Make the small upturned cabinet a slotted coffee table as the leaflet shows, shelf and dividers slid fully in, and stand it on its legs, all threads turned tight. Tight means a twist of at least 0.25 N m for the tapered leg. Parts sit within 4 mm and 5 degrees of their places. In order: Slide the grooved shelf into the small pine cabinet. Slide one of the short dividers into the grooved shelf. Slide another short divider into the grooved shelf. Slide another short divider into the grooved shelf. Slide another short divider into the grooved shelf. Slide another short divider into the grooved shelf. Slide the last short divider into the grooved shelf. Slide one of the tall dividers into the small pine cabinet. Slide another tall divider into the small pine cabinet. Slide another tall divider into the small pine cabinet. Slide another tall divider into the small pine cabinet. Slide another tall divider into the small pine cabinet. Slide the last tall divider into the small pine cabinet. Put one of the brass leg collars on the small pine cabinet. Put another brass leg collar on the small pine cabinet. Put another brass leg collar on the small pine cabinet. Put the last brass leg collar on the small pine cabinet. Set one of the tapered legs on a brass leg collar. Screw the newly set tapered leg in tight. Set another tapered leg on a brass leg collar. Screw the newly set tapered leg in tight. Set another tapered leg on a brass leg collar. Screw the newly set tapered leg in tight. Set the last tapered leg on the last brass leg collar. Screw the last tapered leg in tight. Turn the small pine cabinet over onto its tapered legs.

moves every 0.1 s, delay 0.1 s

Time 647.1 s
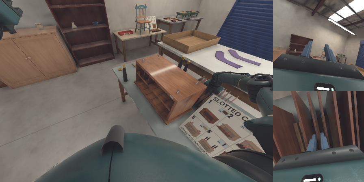C547 R648642372530594518548502412015e608554301 L414492340492454588600500509042e369544242 E489547

hold
hold
R500500500500500500485
hold
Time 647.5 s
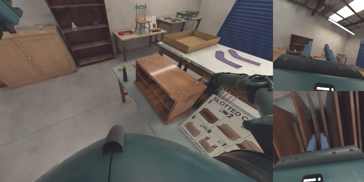C547 R648642372530594518548501412011e608555301 L414492340492454588600500509042e369544242 E489547

hold
hold
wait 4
R500500501
hold
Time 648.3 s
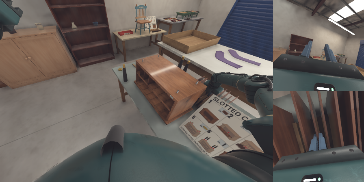C547 R648643372530594518548501412005e607555301 L414492340492454588600500509042e369544242 E489547

hold
R500490500
R500479500
R501471500
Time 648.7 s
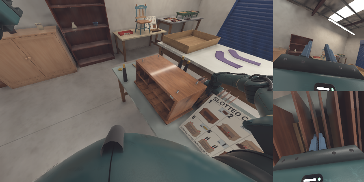C547 R648640372530594518548501412005e610551300 L414492340492454588600500509042e369544242 E489547

R501467500
R501459500e514472490
R500451499
R500450499
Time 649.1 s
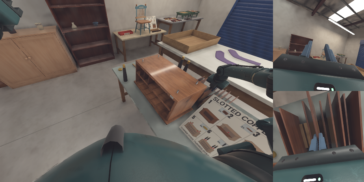C547 R648624372530594518548502413005e616540295 L414492340492454588600500509042e369544242 E489547

R500453500
R500464500
R500476500
R500488500
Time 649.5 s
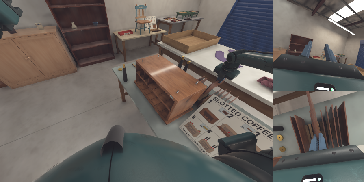C547 R648606372529594518548502413005e619534291 L414492340492454588600500509042e369544242 E489547

hold
hold
hold
R496488499500500499500
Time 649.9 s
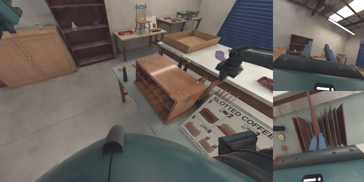C547 R648604372529594518548502412005e619534291 L414492340492454588600500509042e369544242 E489547

R490475499
R485463498
R481456497500501500500e504485491
R477453496e503485492
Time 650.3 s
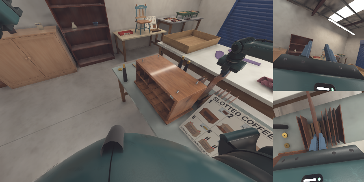C547 R642589371530594518548502412005e622529287 L414492340492454588600500509042e369544242 E489547

R472453496500500499500e501485496
R465460495
R458468494
R453479494500501499500
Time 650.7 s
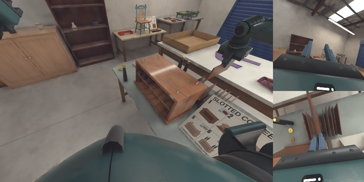C547 R627572369531593519548502412005e622524285 L414492340492454588600500509042e369544242 E489547

R449489493
R446496493e492491509
R446499493500500500500
R446500493500500499500
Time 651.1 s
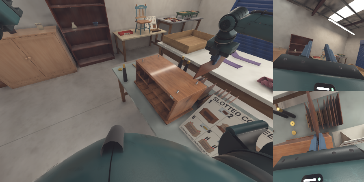C547 R604569366532593519547501412005e619521289 L414492340492454588600500509042e369544242 E489547

R446501493
R446501492500500499500e482489518
R446501492e479488519
R445500493e476490521
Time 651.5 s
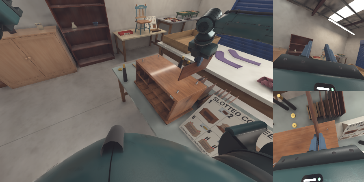C547 R580569363534592519547501412005e611516297 L414492340492454588600500509042e369544242 E489547

R446500493500501500500e473490521
R447501493501501499500e470490521
R446500493e467491521
R446500493e465492520
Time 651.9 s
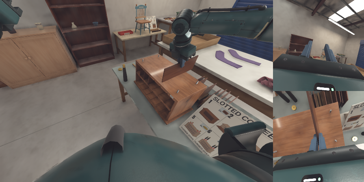C547 R557569360535592519546501411005e598512306 L414492340492454588600500509042e369544242 E489547

R446500493500500499500e461493520
R447500492e459494518
R446500493501500500500e458495515
R446501493501500500500e456497513
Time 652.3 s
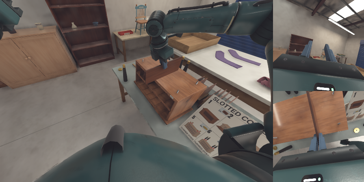C547 R533569357536591519546501411005e580510314 L414492340492454588600500509042e369544242 E489547

R446502493e453500512
R448507493500500499500e453503509
R451516493
R459529495501500500500
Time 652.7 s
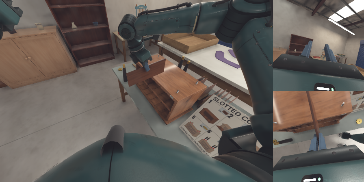C547 R510573354537591519546500411005e559511318 L414492340492454588600500509042e369544242 E489547

R470541496501500500500
R484549498
R493553500e489525505
R499552501e493524504
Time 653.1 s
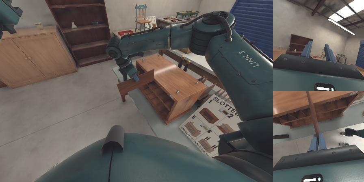C547 R502593353538591519545500411005e549522321 L414492340492454588600500509042e369544242 E489547

R500548500e494524503
R501537500
R500524500
R500512500
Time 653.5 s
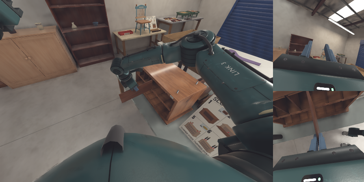C547 R502610353538591519546500411005e547531322 L414492340492454588600500509042e369544242 E489547

R500504500
hold
R500500500
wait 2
R501499500
R503499501
